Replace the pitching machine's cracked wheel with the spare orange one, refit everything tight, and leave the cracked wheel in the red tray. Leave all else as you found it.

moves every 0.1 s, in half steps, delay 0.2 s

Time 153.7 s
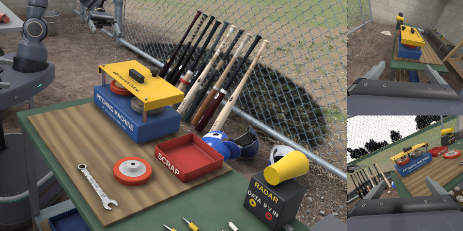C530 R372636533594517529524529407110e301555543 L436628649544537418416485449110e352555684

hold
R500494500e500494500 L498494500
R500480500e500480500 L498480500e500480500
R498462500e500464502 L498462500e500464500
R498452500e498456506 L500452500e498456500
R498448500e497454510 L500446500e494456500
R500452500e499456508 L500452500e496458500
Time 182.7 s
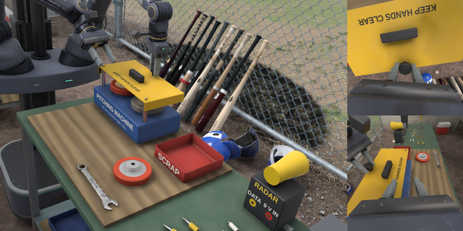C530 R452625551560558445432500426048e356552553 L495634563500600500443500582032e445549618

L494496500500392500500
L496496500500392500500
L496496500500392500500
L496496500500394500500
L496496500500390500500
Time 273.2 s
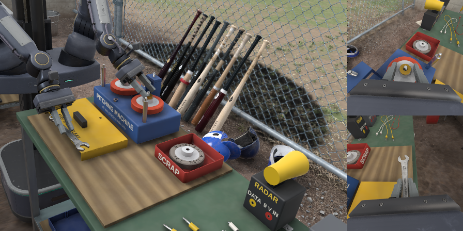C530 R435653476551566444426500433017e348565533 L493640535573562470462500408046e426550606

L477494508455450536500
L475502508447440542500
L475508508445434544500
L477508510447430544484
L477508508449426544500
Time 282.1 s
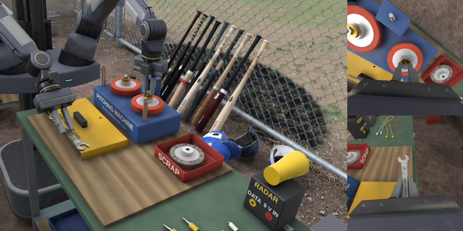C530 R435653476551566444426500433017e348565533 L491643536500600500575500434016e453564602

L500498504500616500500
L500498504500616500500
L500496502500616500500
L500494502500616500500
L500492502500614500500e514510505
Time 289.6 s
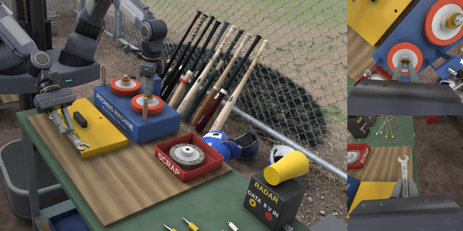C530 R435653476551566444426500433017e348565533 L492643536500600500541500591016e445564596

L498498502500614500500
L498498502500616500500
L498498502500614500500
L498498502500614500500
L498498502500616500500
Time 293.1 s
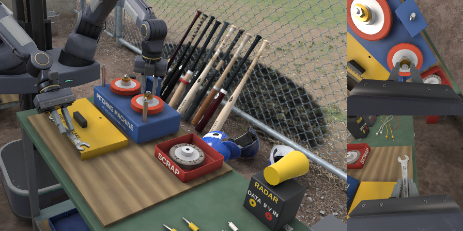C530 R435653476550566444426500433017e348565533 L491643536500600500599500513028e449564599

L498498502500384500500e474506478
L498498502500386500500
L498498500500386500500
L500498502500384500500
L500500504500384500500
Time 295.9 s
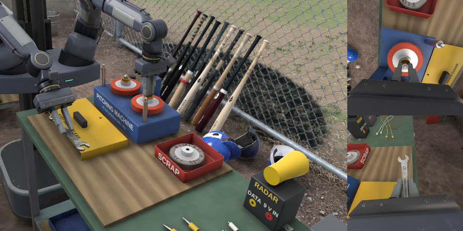C530 R435653476551566444426500433017e348565533 L491643536499600500427499432016e431571584

L500498502500612500500e515494511
L498498502500612500500
L498498502500614500500
L498498502498616500500
L498498502498614500500
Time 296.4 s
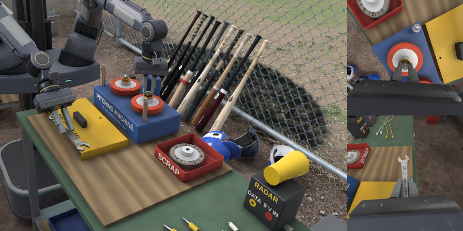C530 R435653476551566444426500433017e348565533 L492643536500600500401500510016e435568588

L498498502500614500500
L498498502500614500500
L498498502500616500500
L498498502500612502500
L498498502500612502500e519500509
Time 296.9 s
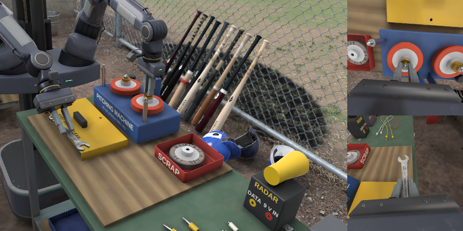C530 R435653476551566444426500433017e348565533 L492643536500600500470500595016e440565593

L498498502500614500500
L498498502500616500500
L498498502500616500500
L498498504500614500500
L498498504500614500500
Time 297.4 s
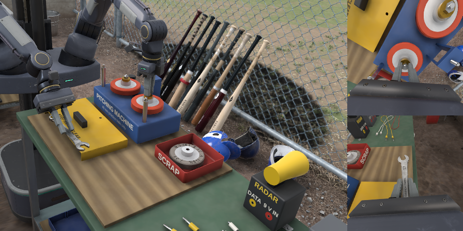C530 R435653476551566444426500433017e348565533 L492643536500600500559500581016e445564596

L498498504500614500500
L498498504500614500500
L498498504500616500500
L498498504500616500500
L498498504500614500500e516508505
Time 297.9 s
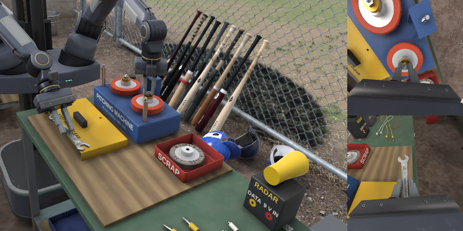C530 R435653476551566444426500433017e348565533 L492644536500600500599500489016e452564601

L500498504500614500500
L500498504500614500500
L500498502500614500500
L500498502500616500500
L500498502500614500500
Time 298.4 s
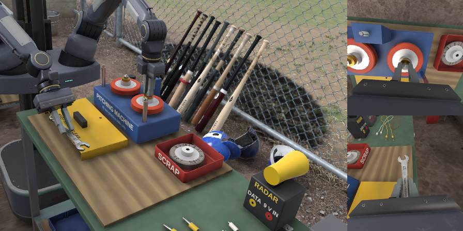C530 R435653476551566444426500433017e348565533 L491644536500600500531500405016e456565604

L500498502500614500500
L500498502500614500500
L500498502500606500512
L500498502500566500500
L500498502500528500500
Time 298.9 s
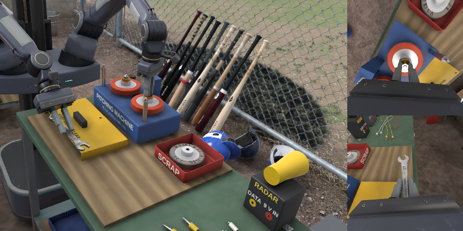C530 R435653476551566444426500433017e348565533 L491644536500600500435500424016e462567607

hold
hold
hold
L496498500500492500500
L496498502500452500500
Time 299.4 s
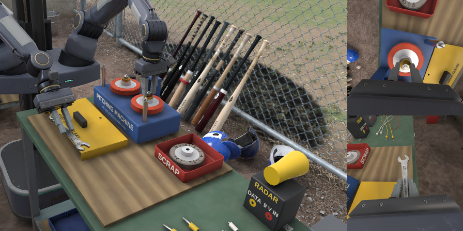C530 R435653476551566444426500433017e348565533 L492644536500600500426500433028e463568607

L498498502500410500500
L500498502500390498500
L500498502500388498500e477492484
L498498502500386500500
L498498500500384500500
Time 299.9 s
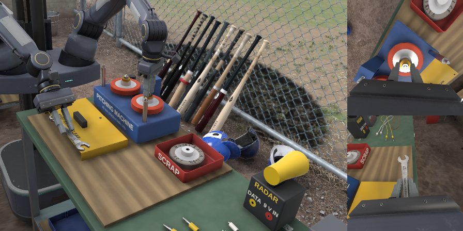C530 R435653476550566444426500433017e348565533 L492644536500600500491500400028e459566605

L498500502500386500500
L498498502500384500500
L498498502500386500500
L498498502500386500500
L498500502500388500500
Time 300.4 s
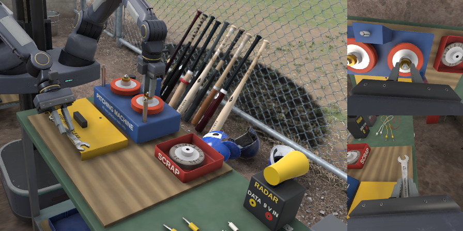C530 R435653476550566444426500433017e348565533 L492643536500600500576500435028e453564602

L500500502500386500500
L498498502500386500500e474504478
L498498502500384500500
L498498500500386500500
L500498502500384500500
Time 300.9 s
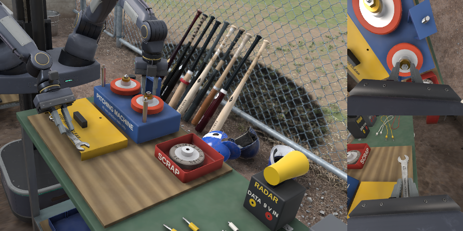C530 R435653476550566444426500433017e348565533 L492644536500600500595500533028e447564598

L498498502500386500500
L498498502500386500500
L498500502500388500500
L500500502500388500500
L498498502500386500500
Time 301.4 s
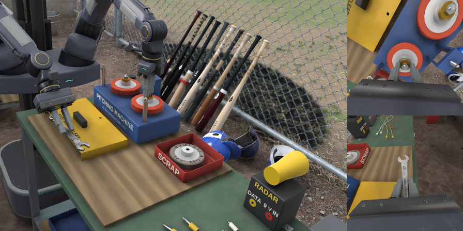C530 R435653476551566444426500433017e348565533 L492644536500600500508500600028e442565594

L500498502500384500500
L498498502500386500500e478514478
L500498502500386500500
L498498502500386500500
L500500502500384500500
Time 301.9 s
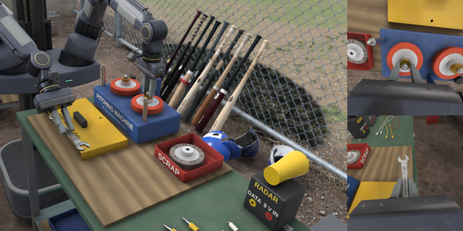C530 R435653476550566444426500433017e348565533 L492643536500600500424500565028e437567589

L500500502500386500500
L498498502500386500500
L498498502500384500500
L498498502500392500500
L500498502500434500500e489516485
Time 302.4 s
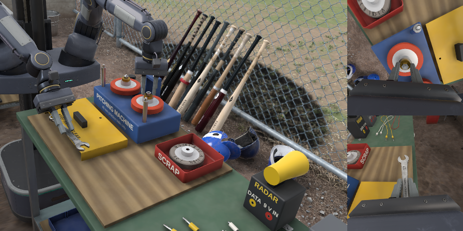C530 R435653476551566444426500433017e348565533 L492643536499600500410499456028e432570586

L500498502
hold
L498500502500500500472
hold
hold
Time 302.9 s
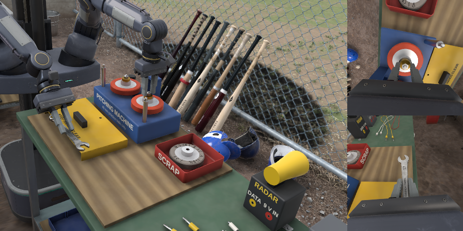C530 R435653476551566444426500433017e348565533 L492644536500600500426499432028e430572584

L500498502
hold
hold
L500498502500544500500
L500498502500590500500
L500498502500608500500
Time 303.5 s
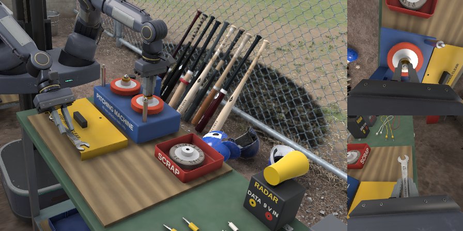C530 R435653476551566444426500433017e348565533 L492644536500600500419500441016e431571584

L498498502500608500500
L498498502500608500500
L498498502500612500500
L498498502498610500500
L498498502500610502500e519496511
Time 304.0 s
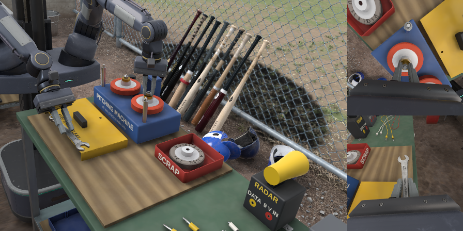C530 R435653476551566444426500433017e348565533 L492644536500600500407500536016e436568589

L498498502500608500500
L498498502500610500500
L498498502500610502500
L498498502500610502500
L498498502500608500500
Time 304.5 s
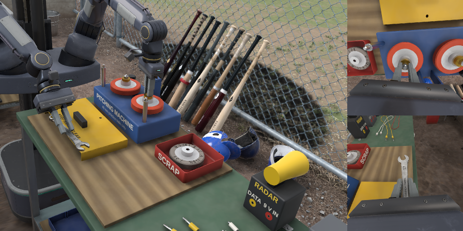C530 R435653476551566444426500433017e348565533 L492644536500600500471500596016e441565593

L498498502500610500500
L498498502500610502500
L498498502500612500500e519502509
L498498504500610500500
L498498504500610500500
